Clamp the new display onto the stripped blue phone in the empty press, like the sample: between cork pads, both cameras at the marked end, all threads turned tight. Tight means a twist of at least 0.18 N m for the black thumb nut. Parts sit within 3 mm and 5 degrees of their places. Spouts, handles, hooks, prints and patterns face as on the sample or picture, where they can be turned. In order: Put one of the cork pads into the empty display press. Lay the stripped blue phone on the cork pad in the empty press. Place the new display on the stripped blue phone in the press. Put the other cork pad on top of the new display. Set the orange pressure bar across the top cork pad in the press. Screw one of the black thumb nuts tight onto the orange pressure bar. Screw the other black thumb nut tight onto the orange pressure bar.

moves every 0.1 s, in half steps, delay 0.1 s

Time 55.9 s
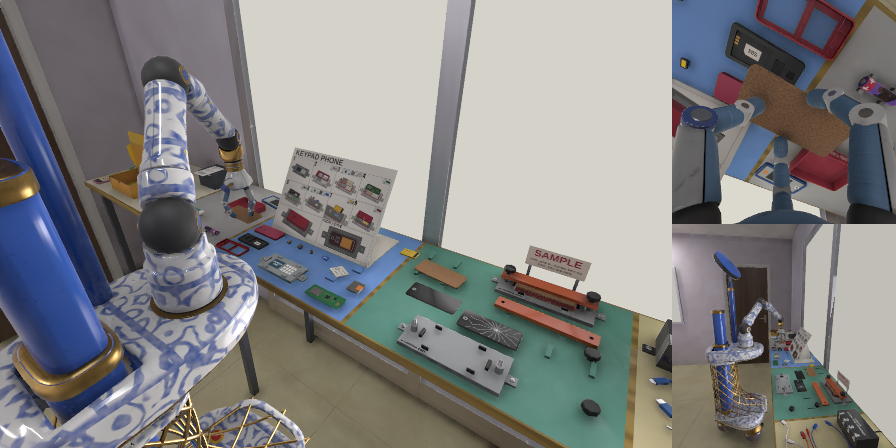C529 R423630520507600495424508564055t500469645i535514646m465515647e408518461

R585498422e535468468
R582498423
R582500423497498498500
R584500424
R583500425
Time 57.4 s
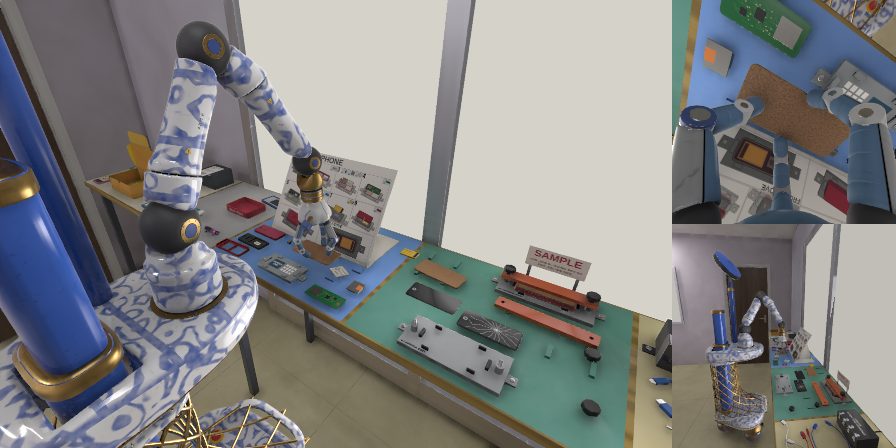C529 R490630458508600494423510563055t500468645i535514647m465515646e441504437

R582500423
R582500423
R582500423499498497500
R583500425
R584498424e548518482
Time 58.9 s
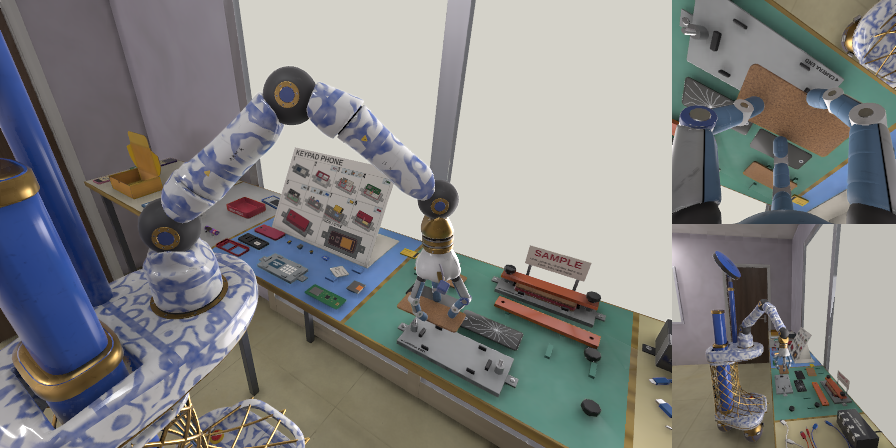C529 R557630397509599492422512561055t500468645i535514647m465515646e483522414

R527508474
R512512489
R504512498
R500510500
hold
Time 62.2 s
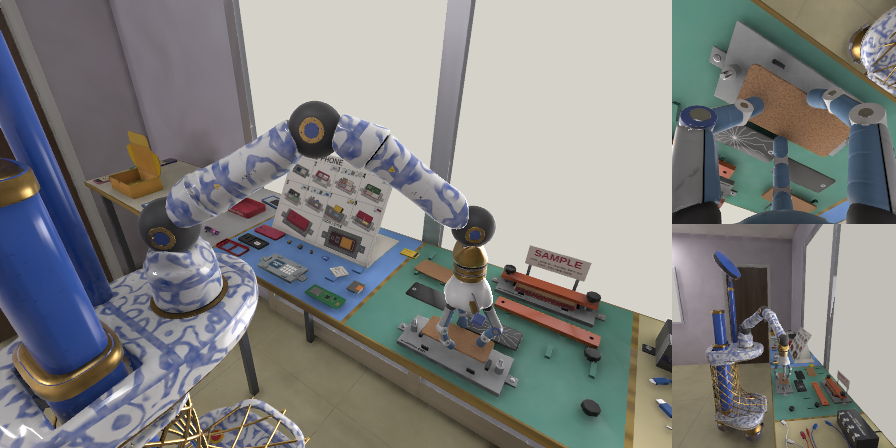C529 R567639386507600493421510561055t500468645i535514647m465515646e493535406

R500516500500502500500
R500512500
R500508500
hold
hold
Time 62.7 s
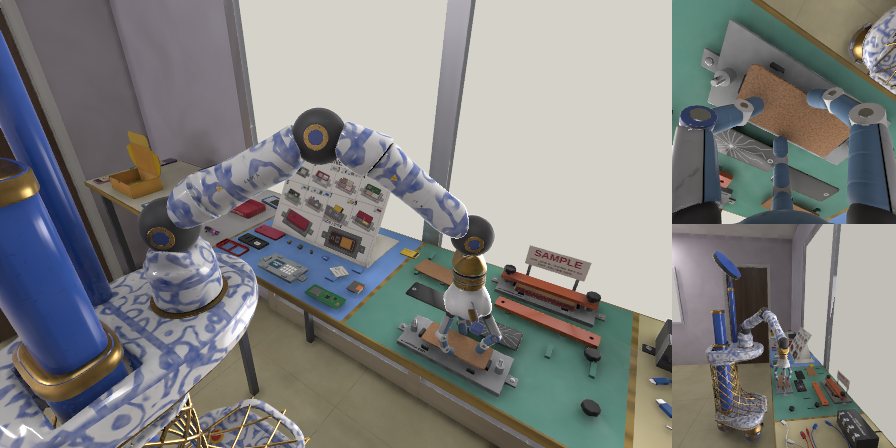C529 R567642385507600493422510562055t500468645i535514647m465515646e495537406

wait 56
R499502502500498500500
R496504502503496499500
R497506501
R498508499502500501500
R500510500
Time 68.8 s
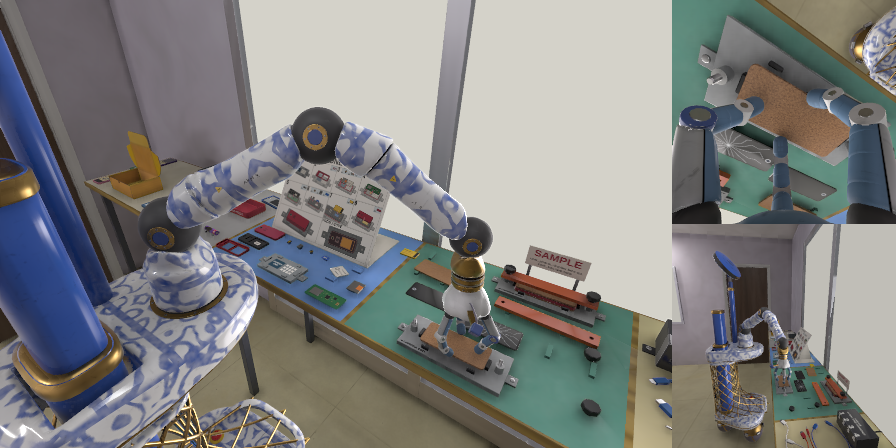C529 R566643386508600495421509561055t500468645i535514647m465515646e495537405

R500510500
R500510500
R500510500
R500506500
R500500500m511499498
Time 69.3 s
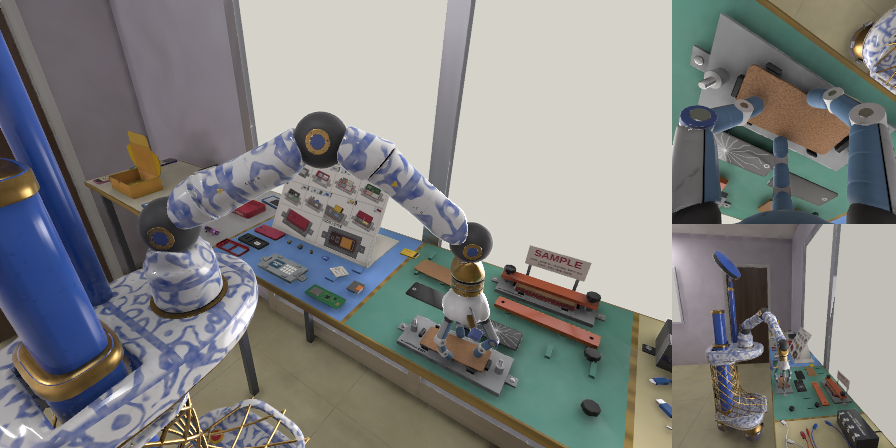C529 R566646386507600495421509561056t500468645i535514646m465515646e496539405

hold
hold
hold
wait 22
R500500500503500502500
R501500498508502506500
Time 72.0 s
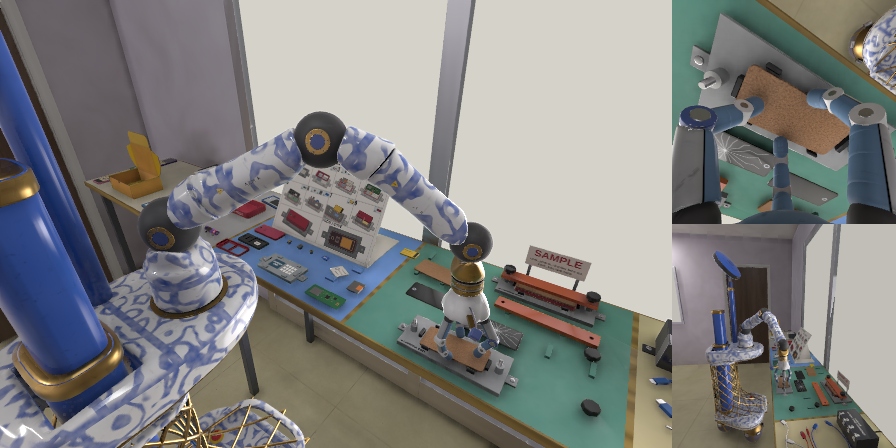C529 R566646386507600495421508561056t500468645i535515647m465515646e495539405

R501502498
R501506498503500502500
hold
R500502500
hold
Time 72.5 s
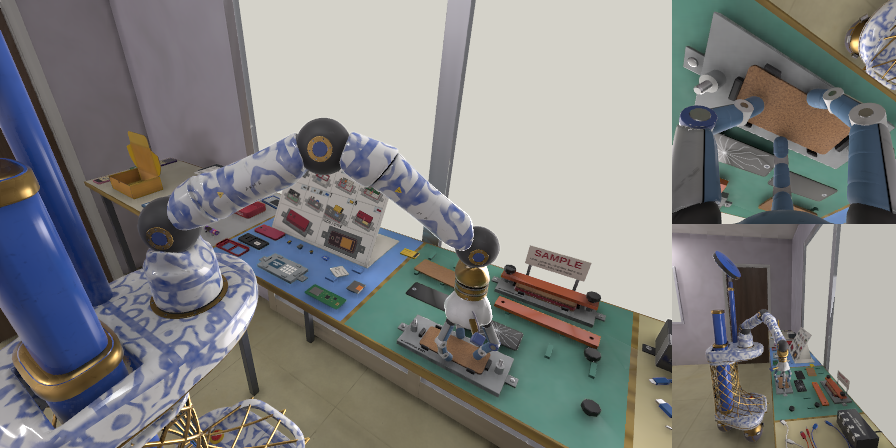C529 R567647386504600499421504562056t500468645i535515646m465515646e497541402

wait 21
Ri490498497m511498497
Rt500498501i493500499m508499499
Rt500492502i499503500m501503500
Rt500488502i504506500m496506500
Rt500489501i505507500m496507500
Ri505507500m496506500
Ri502504500m498503500
Rm499501500
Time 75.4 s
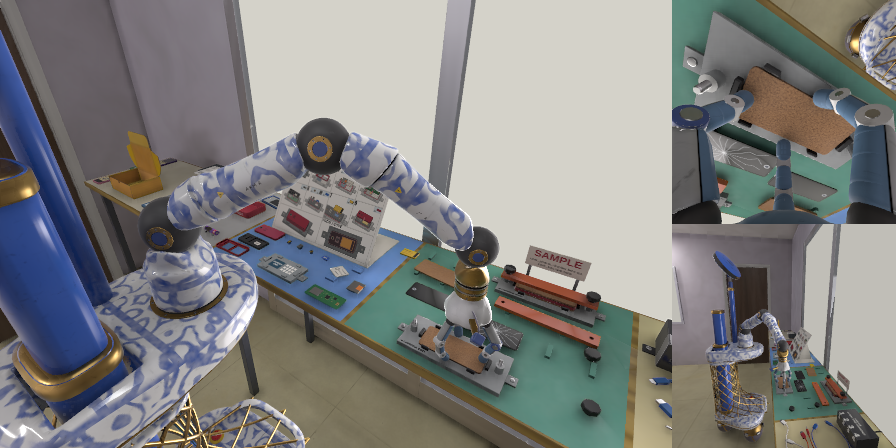C529 R567647386504600499421504562072t500456647i539521646m462522646e497541402

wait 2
R500498500
hold
R500498500
R500496500
R500494500
R500490500
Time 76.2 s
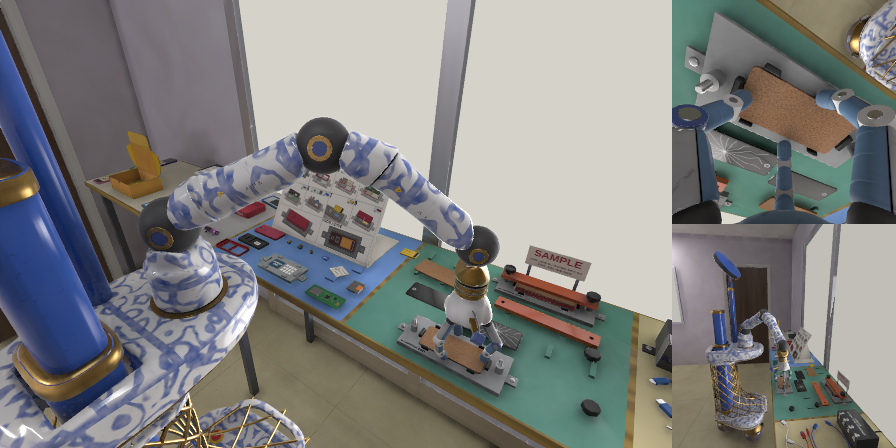C529 R567646386504600499421504562074t500455647i539523646m461523646e496541402

R500484500
R500478500
R499478502
R500486500
R500494500
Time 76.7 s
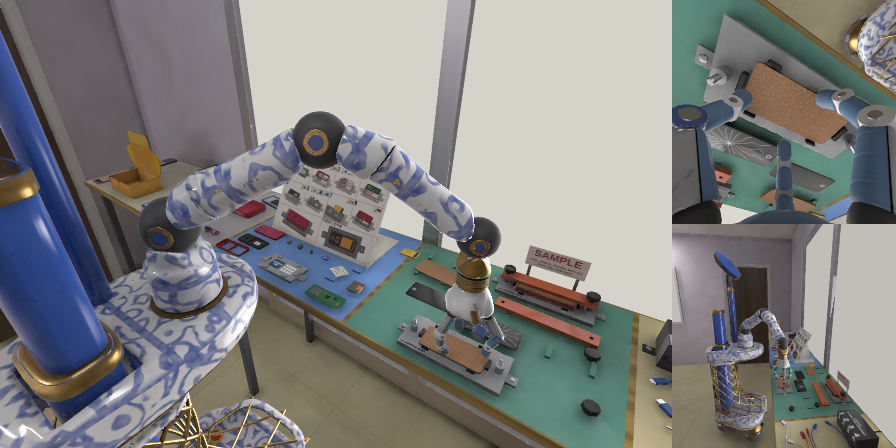C529 R567641386504600499421504562074t500455647i539523646m461523646e495538402

hold
hold
R500484500t500498500i502501500m498501500
R499466502t500492500i507504500m493504500
R489454509500502500500t500487500i511506500m488506500
R475452519500506500500t500488500i511506500m489506500
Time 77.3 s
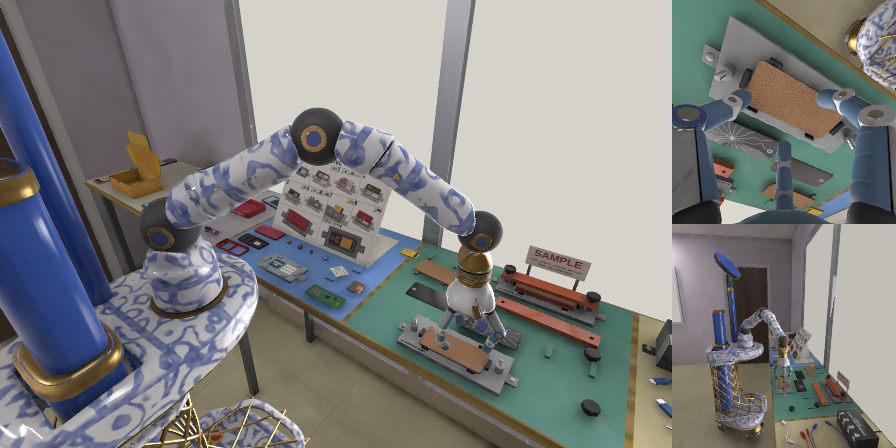C529 R567638386504600499421504562078t500453647i541524646m460524646e494536402

R452460540500514500500i507504500
R431474557501522503500
R420486567501528503500
R421496565501534503500e452454550
R420500567501538503500e452460550
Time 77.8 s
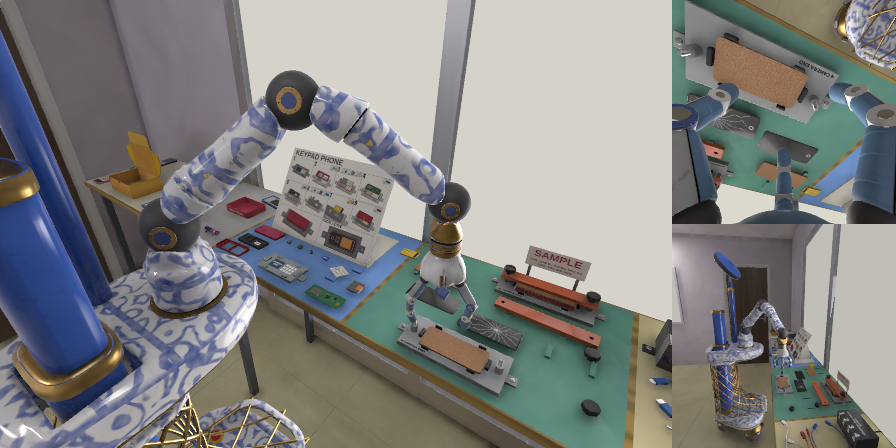C529 R553629397504600499431504573102t500441647i551530647m449529646e483521410

R420500567501538503500e451464545
R418500566502538504500e450468539
R417500567502538504500
R419500568502538501500
R421500568502538501500
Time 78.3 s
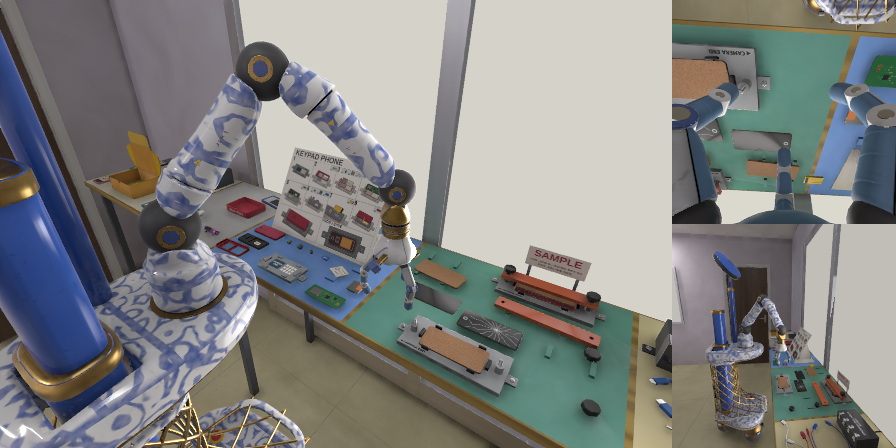C529 R531629415502600499461502592102t500441647i551530647m449530646e469511422

R421500565502538504500
R420500567502538504500
R420500567502538501500
R420500567502538501500
R420500567503538502500
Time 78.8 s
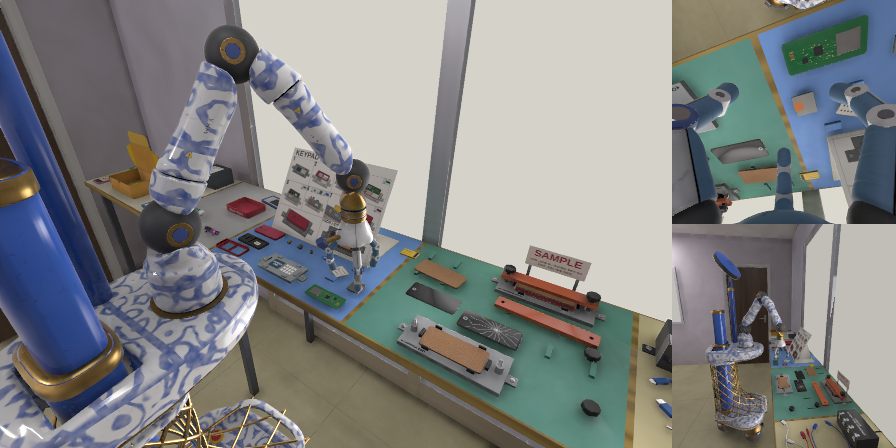C529 R509629434502600499496501600102t500441647i551530647m449530646e455505429

R420500567503538502500e447488522
R420498567502538501500
R421498568502536501500
R421500568503538502500
R420500567503538502500
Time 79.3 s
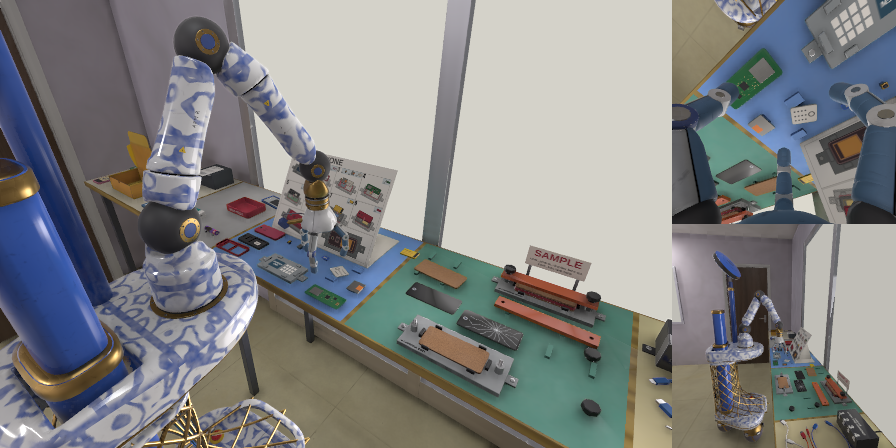C529 R488629452502600501530499595102t500441647i551530647m449530646e440502434

R418500566502538501500
R420498567503538499500
R420498567503536499500
R420500567502532501500
R423500566502526501500e448508521
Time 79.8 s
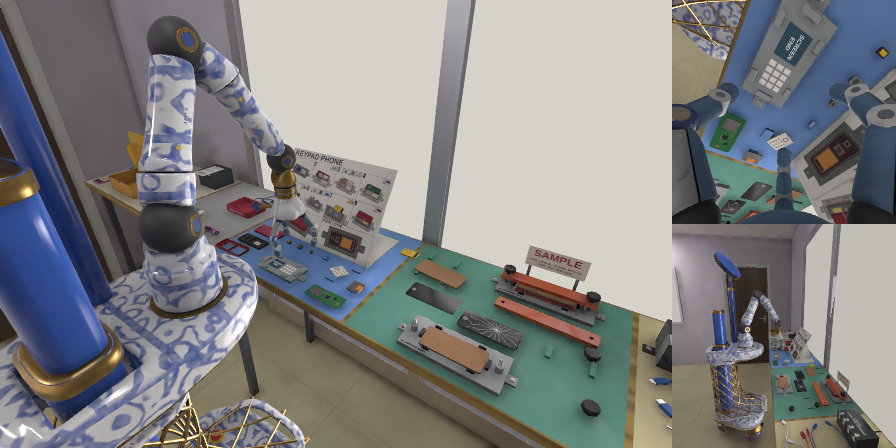C529 R466629470503600502561497579102t500441647i551530647m449530646e426501438

R429500561502518501500
R442500548502510501500
R462498532
R480498516
R494500506
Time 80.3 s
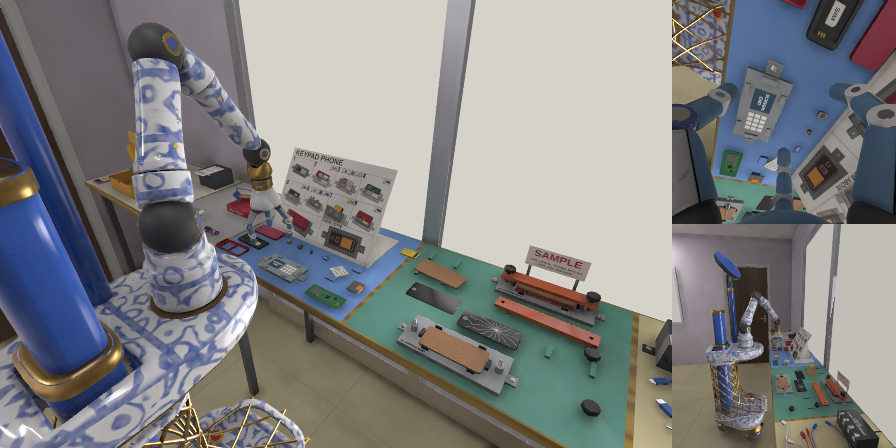C529 R449629484503600502572497569102t500441647i551530647m449530646e415503442

hold
hold
hold
B501504500
B502512500
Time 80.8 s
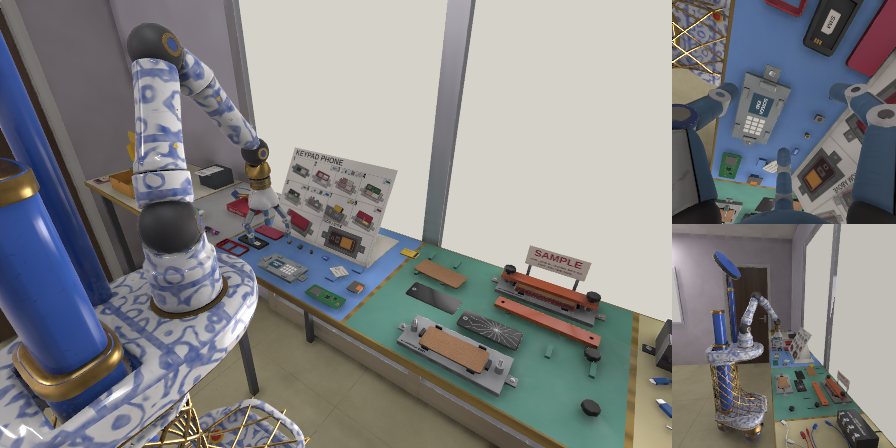C529 R448629485502600502572497569102t500441647i551530647m449530646e415503442

B503521500
B504529500
B505536500
B506541500
B507547500
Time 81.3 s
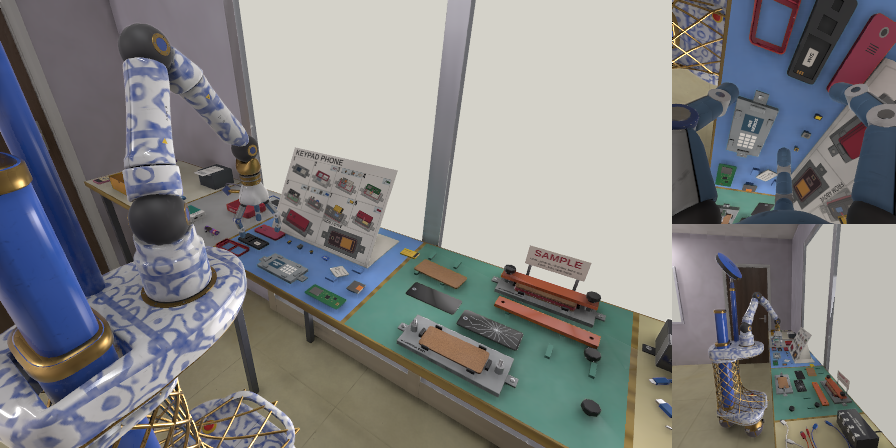C529 R438629494502600502572497569102t500441647i551530647m449530646e407503450

B508551500
B508553500
B508554500
B508554500
B508553500
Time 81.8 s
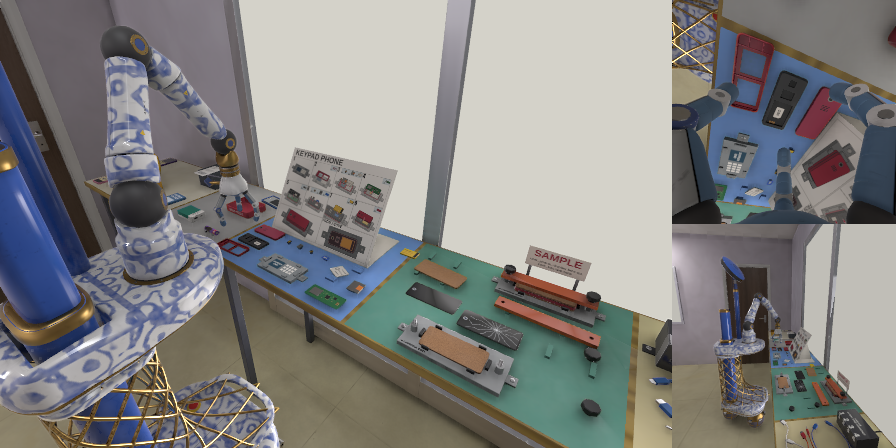C529 R417629514502600502572497569102t500441647i551530647m449530646e386503469

B508549500
R501498498 B507545500
B506540500
B505533500
B504526500
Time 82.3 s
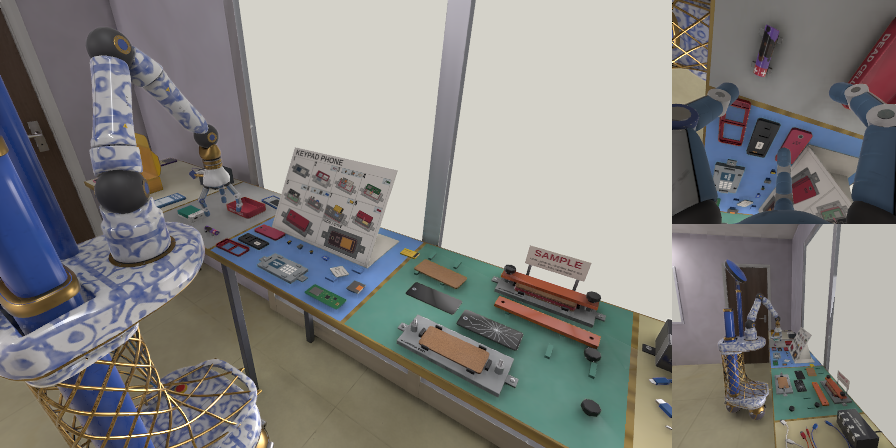C529 R399629531502600502572497569102t500441647i551530647m449530646e368503487

B503517500
B502509500
hold
hold
hold
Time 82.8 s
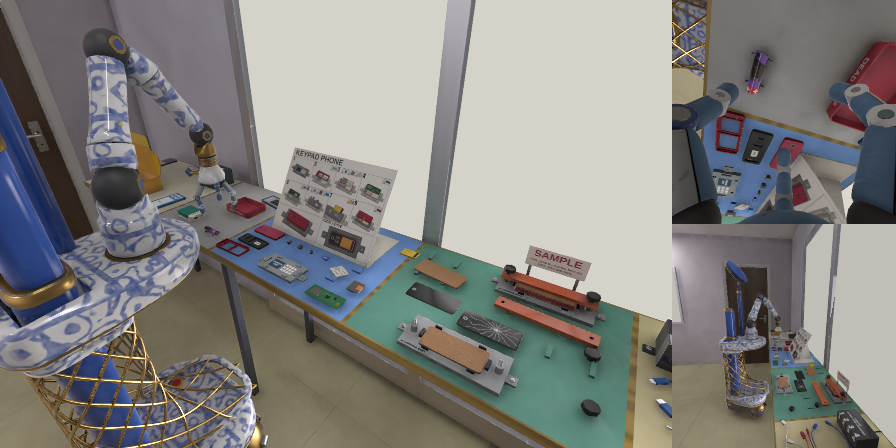C529 R394629535502600502572497569102t500441647i551530647m449530646e362503493

hold
R502500504
R513500516
R527500535
R543500558
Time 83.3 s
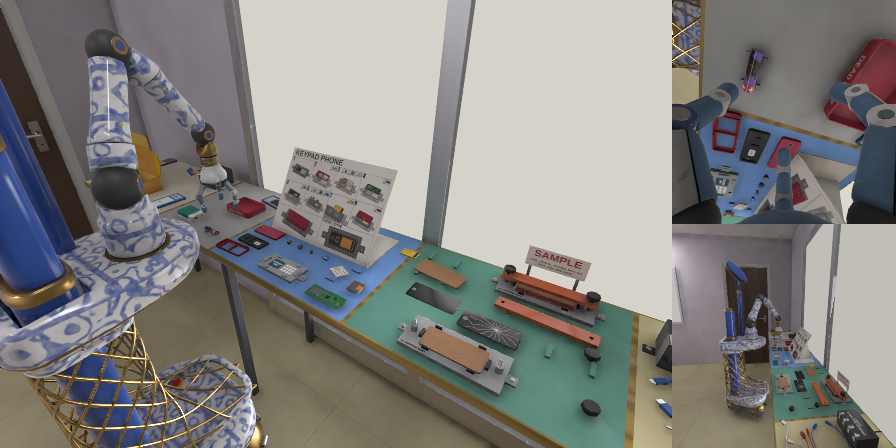C529 R396629538502600502572497569102t500441647i551530647m449530646e362504494

R556500575
R564500585
R564498588
R566498589
R566500589
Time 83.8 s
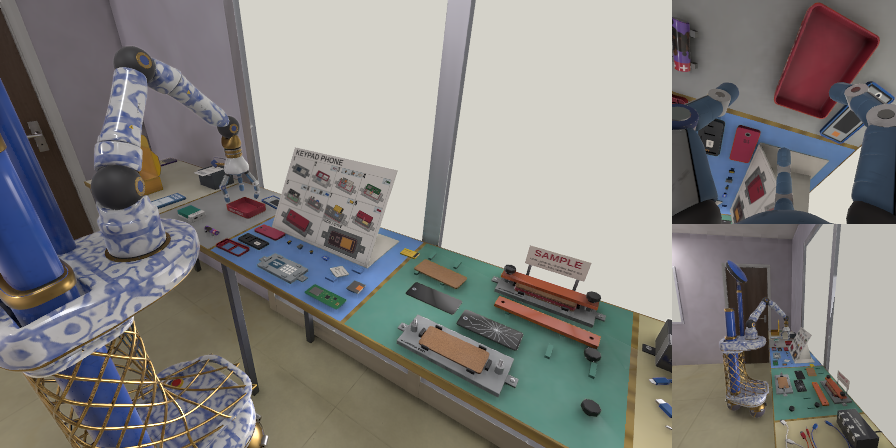C529 R412629559502600501572498569102t500441647i551530647m449530646e368514508

R566500589e533562555
R566500589
R564502588
R561506581
R549514564
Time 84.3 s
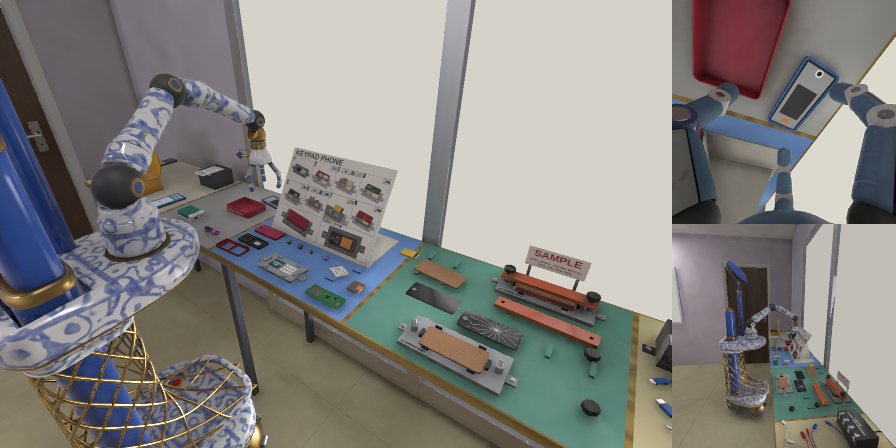C529 R429629582502600501572498569102t500441647i551530647m449530646e379532523

R534520546
R517520525
R504518508
R500512500
R500508500501500498500
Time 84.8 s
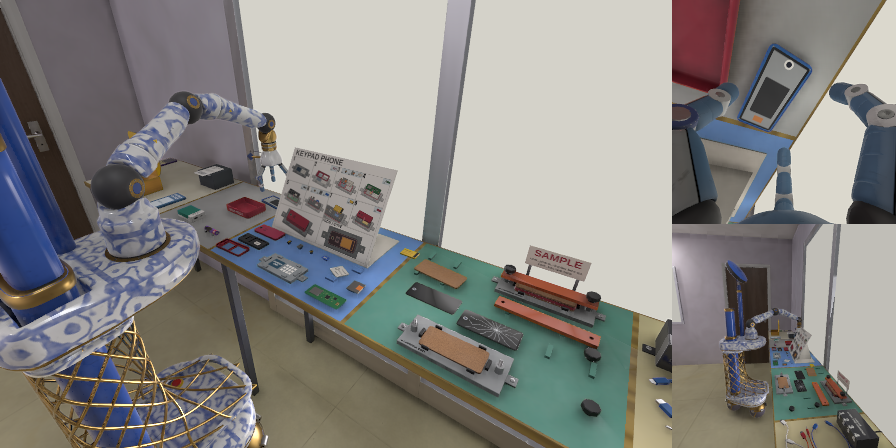C529 R435634591502600502572497569102t500441647i551530647m449530646e387545528

hold
R500502500
hold
hold
R504514498
R508532496
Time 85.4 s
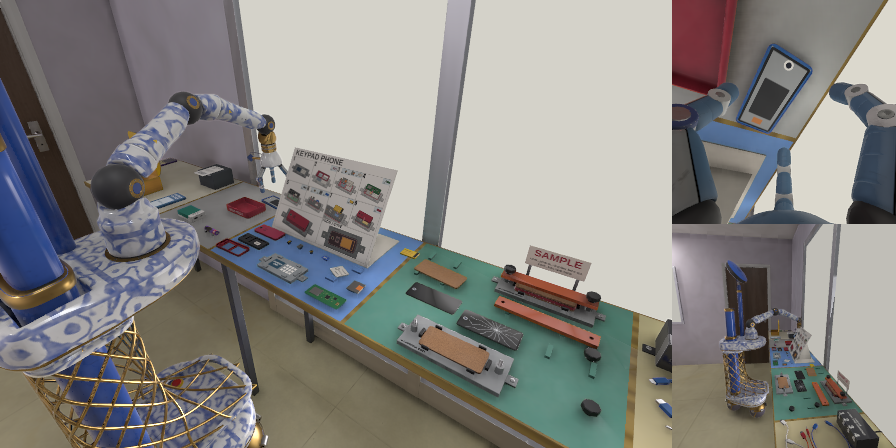C529 R435635591503600502572497569102t500441647i551530647m449530646e387545528

R509546497502500501500
R507550497
R504546498
R502534501
R500522500
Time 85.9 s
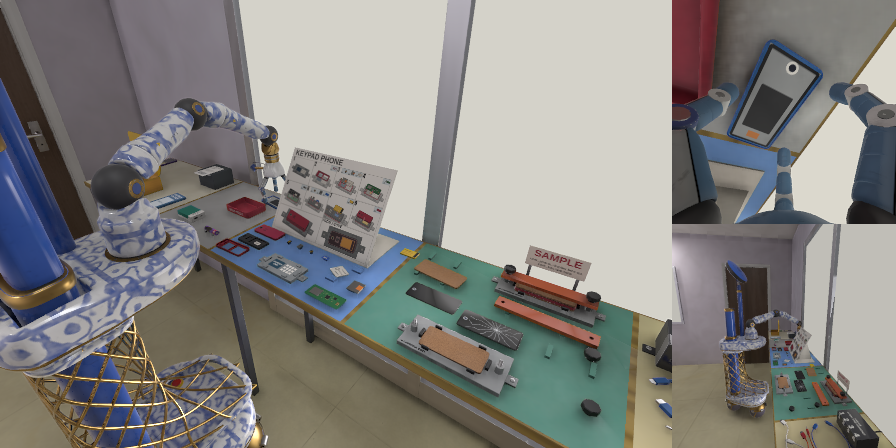C529 R437646590502600503572497569102t500441647i551530647m449530646e389551530

R500514500
R498510499
R498506499
hold
R500504500t500499500
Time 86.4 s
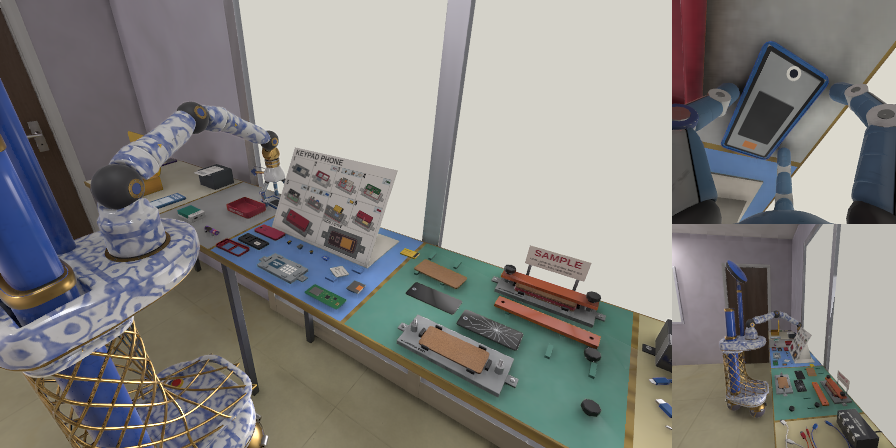C529 R437650590502600503572496569102t500441646i551530647m449530646e390553530

hold
hold
Rt500504500i497498500m503498500
Rt500509500i493496500m508496500
Rt500512500i489494500m511494500
Ri489494500m511494500
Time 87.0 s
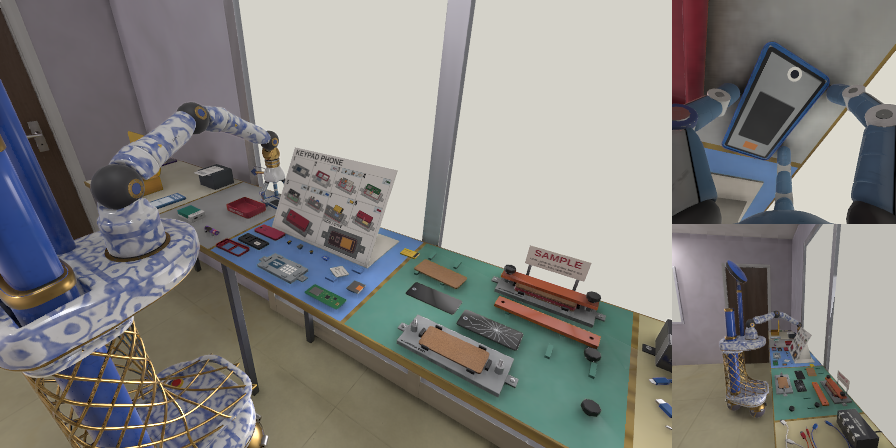C529 R437650590501600503572497569094t500443646i547527647m453527646e390553530

Rt500510500i490494500m510494500
Rt500497500i490493500m510493500
Ri490493500m510493500
Ri490493500m510493500
Ri489493499m511493499
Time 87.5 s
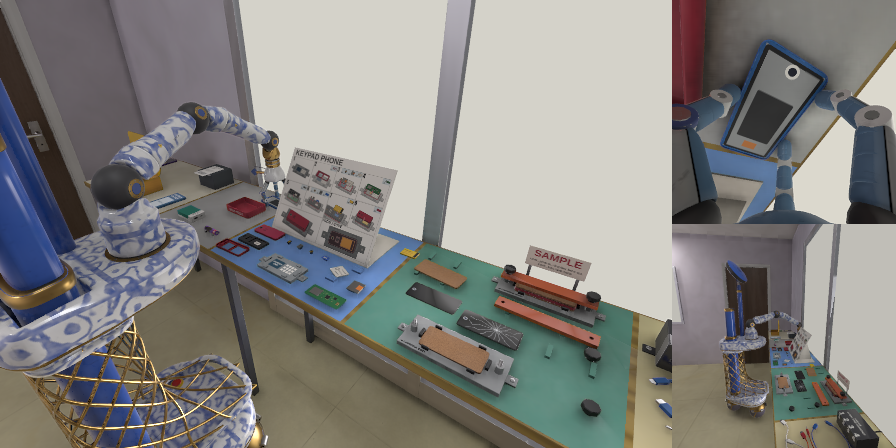C529 R437650590502600503572497569080t500442646i536522647m463522647e390553530

Ri493495499m511493499
Ri501500499m511493499
Rt500505500i498498499m503497499
Rt500519499i484490494m515490494
Rt500532496i468481485m530481485
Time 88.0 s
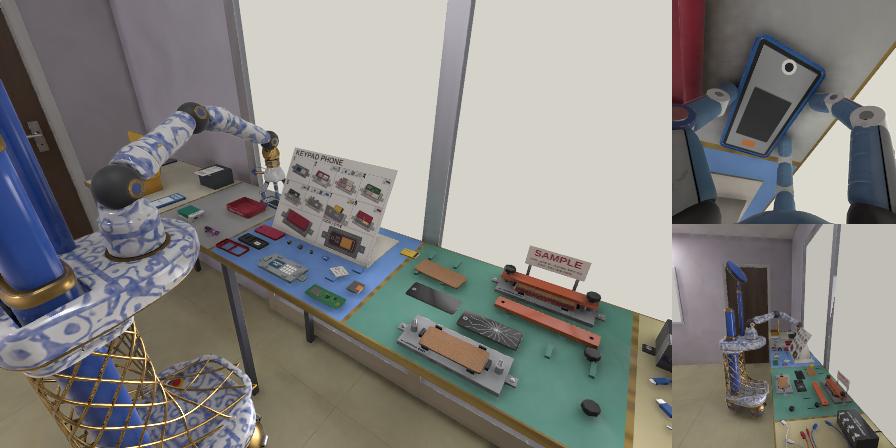C529 R437650590502600503572496569074t500440646i532519646m467520647e390553530

Rt500541492i462477476m539476476
R500498500i471478481m529478482
R500492500t500542491i481475485m517477487
R500480500i492474491m506476493
R498466499i495473491m504476493
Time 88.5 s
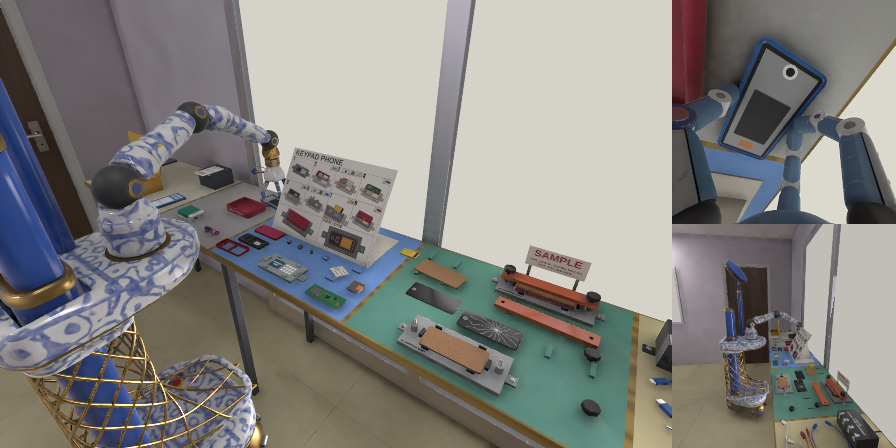C529 R437649590502600503572496569048t500442646i505518639m493518639e390553530

R498444496i496472490m504475492
R494426491e482456488
R486416481i497471489m503474491
R476414472i498470490m502474492
R465432455
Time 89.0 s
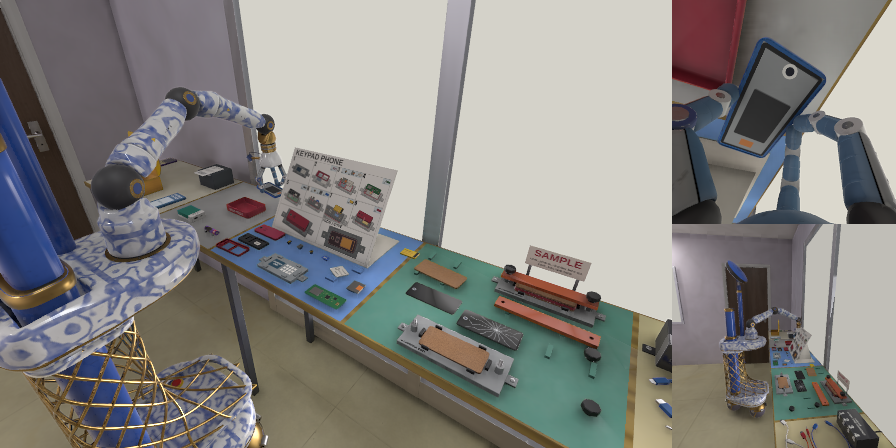C529 R435632587502600504572496569047t500442646i506517640m492517641e386542527

R457452442i500469490m500474492
R448472430
R439488421i501468489m499473492
R435498416
R434500415t500542491i502468490m499472492
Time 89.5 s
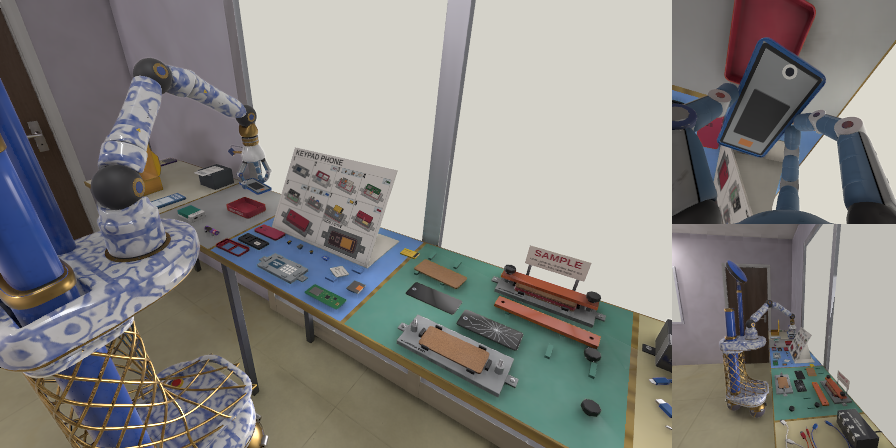C529 R421623570503600504572495569048t500442646i507517641m490517642e375521515

R434500415e460448445
R437500418i503468491m500471491e464454445
R439500421e472460445
R443500426e477464444
R455500441e485474454
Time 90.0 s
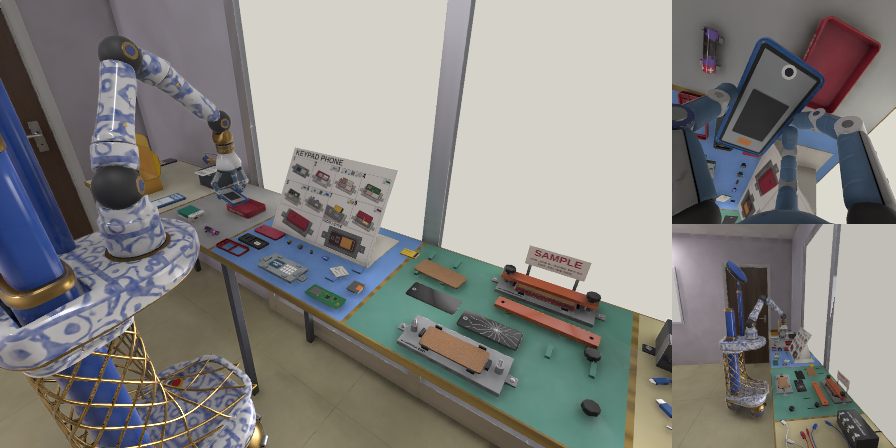C529 R404623548503600504572495569049t500441645i508516642m487516643e365507500

R468500457e490482467
R480500472
R487500484
R492500490
R496500495
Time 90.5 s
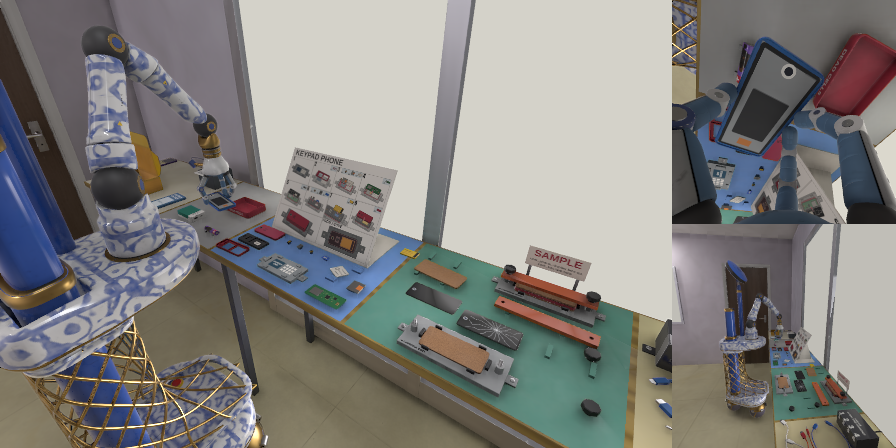C529 R397623540503600503572496569049t500440645i509516642m487515643e362502491

R498500496
hold
hold
hold
B500499500
B500496500
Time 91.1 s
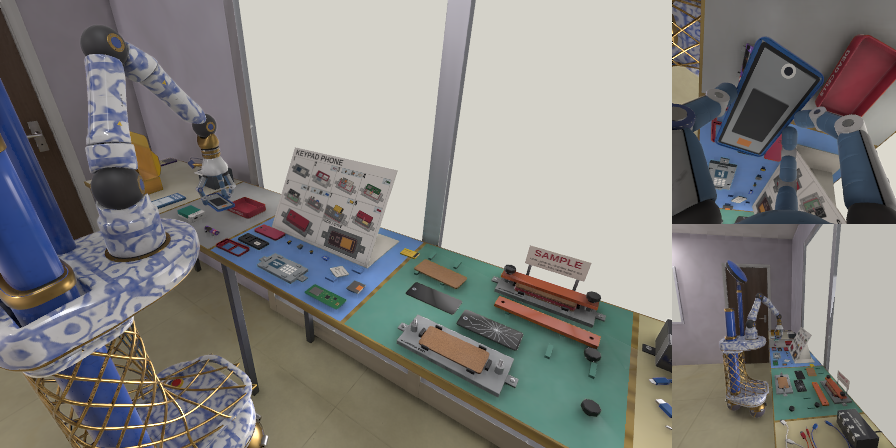C529 R397623539502600503572496569050t500440645i510516643m486515643e362502490

Rm504472489 B499491500
B498486500
B498481500
B498476500
B497472500
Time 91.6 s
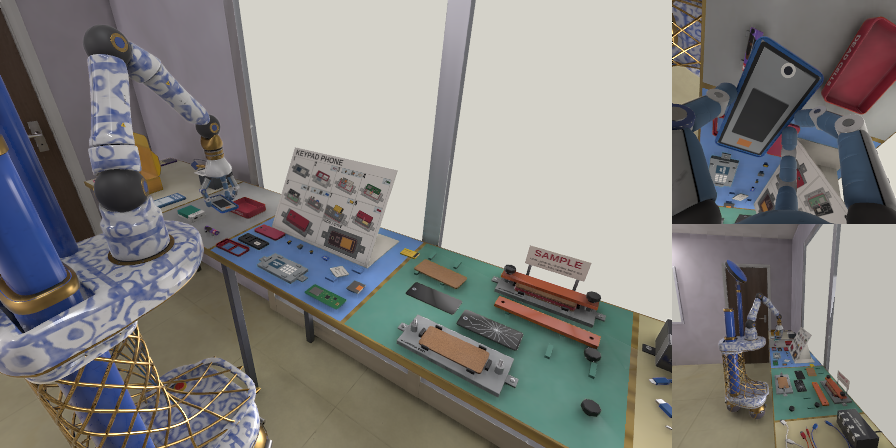C529 R402623534503600503572496569050t500440645i511516643m486515643e367502487

B496468500
R500498500 B496464500
B496460499
B496456499
B495452500
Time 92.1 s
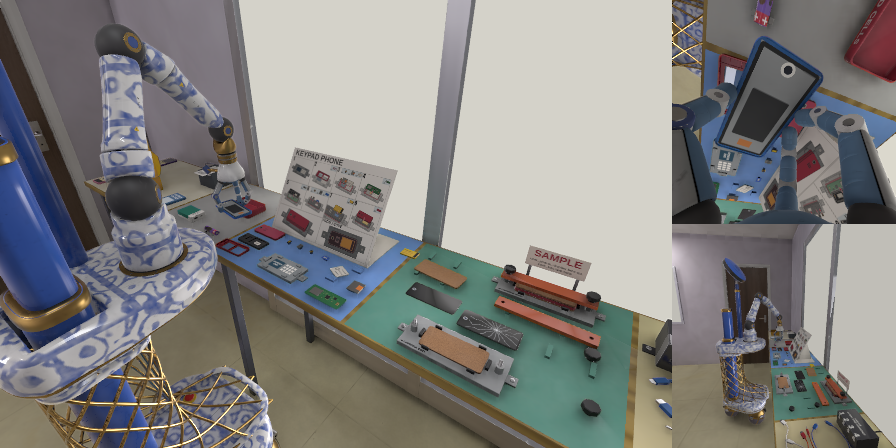C529 R417623522503600503572496569050t500440645i511515643m486515643e380502475

B495450500
B494447500
B494445500
B494443500
B494441499
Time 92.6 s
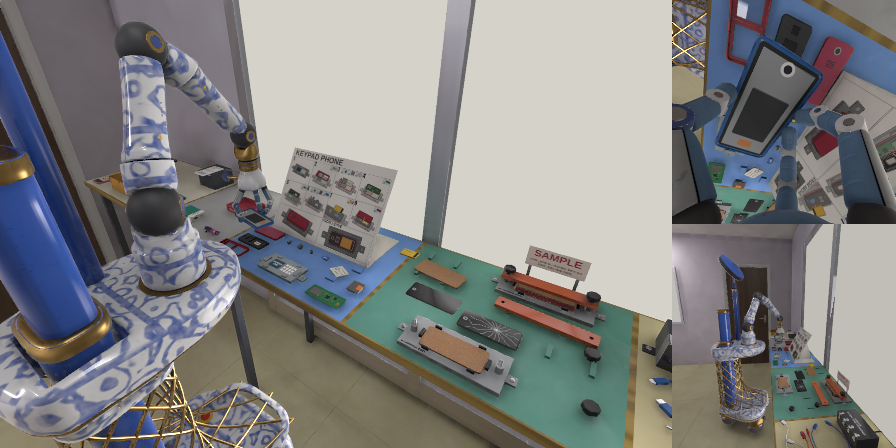C529 R438623504503600503572496569050t500440645i511515643m486515643e401502457

B494441499
B494439500
B493438500
B493437500
B494439499
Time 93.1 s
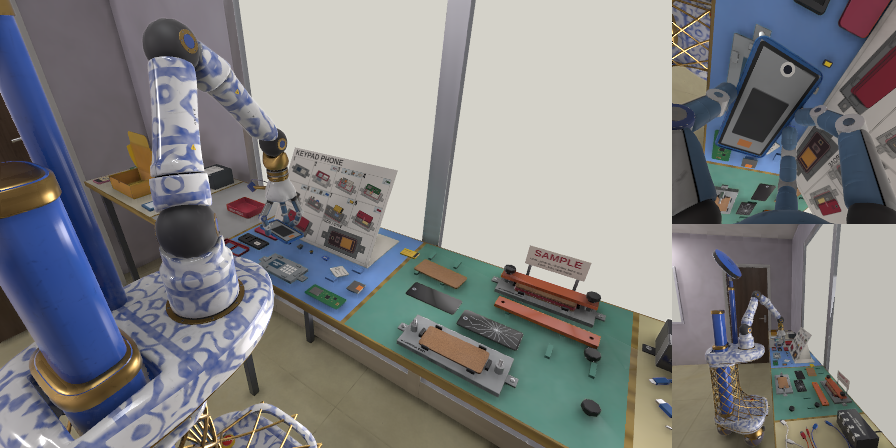C529 R464623482502600503572496569050t500440645i512515643m486515643e426502436

Rt500543491m504473490 B494439499
B494441500
B494441500
B494444500
B494445499
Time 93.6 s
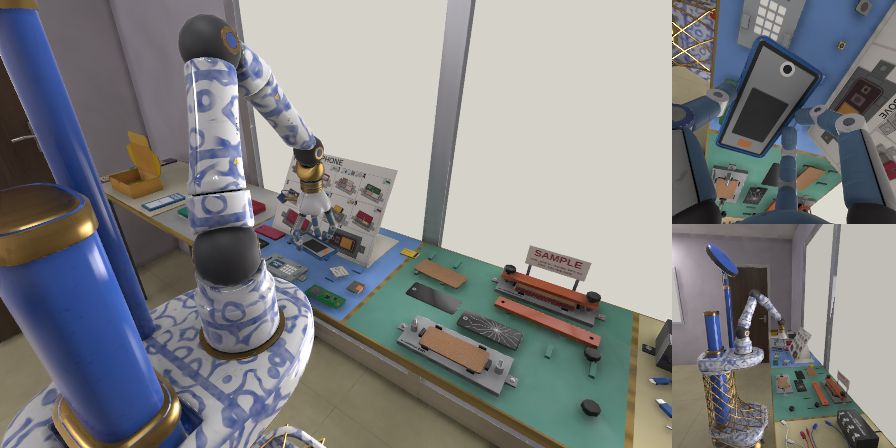C529 R489623461502600503572496569050t500440645i512515643m486515643e451502415

B494448500
B495450500
B495454500
B495457499
Rt500545492i478480481m521481482 B496461500
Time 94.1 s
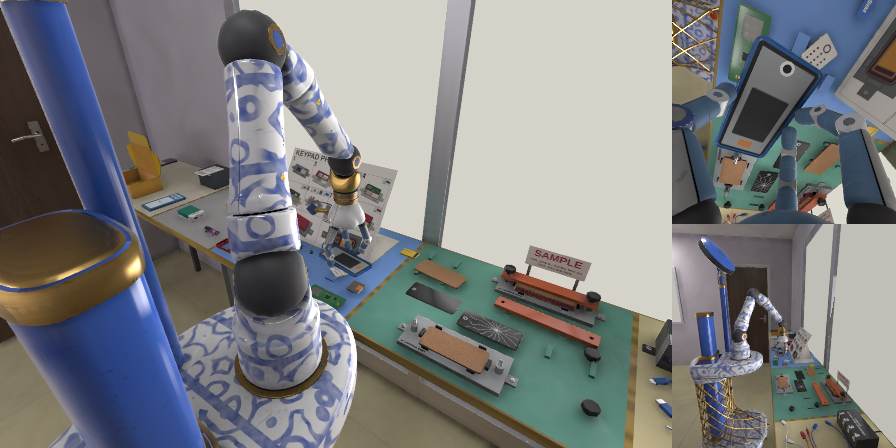C529 R509623443502600503572496569051t500440645i512515643m486515643e472502396

B497465500
B497469500
Rt500542491i487476484m514477485 B497473500
Ri490475486m512476486 B497477500
B498483499
